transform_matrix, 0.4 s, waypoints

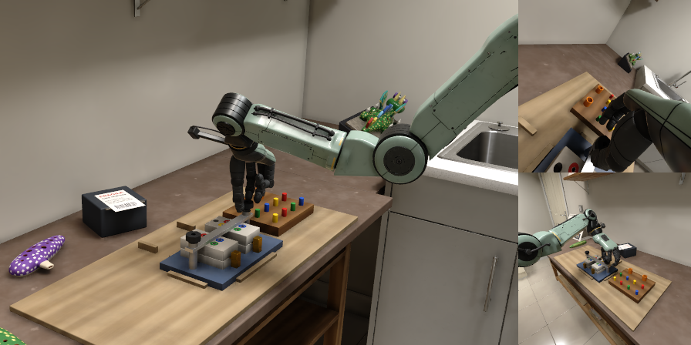R 631 224 909, 0 0 -100, 41 -91 0, 49, tips 18 19 149, 30 87 150, 8 88 149, -13 48 79. Base. Camera -459 1140 1477, 71 -62 -33, -64 -76 5
matrix: 0.913 0.408 0.001 0.631 0.408 -0.913 0.003 0.224 0.002 -0.002 -1.000 0.909; gripper: 0.049; thumb: 0.018 0.019 0.149; index: 0.030 0.087 0.150; middle: 0.008 0.088 0.149; ring: -0.013 0.048 0.079
base: 0.000 0.000 0.000

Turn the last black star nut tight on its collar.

matrix: 0.794 0.608 -0.004 0.654 0.608 -0.794 0.002 0.197 -0.001 -0.004 -1.000 0.908; gripper: 0.041; thumb: 0.020 0.028 0.148; index: 0.030 0.088 0.150; ring: -0.013 0.048 0.080
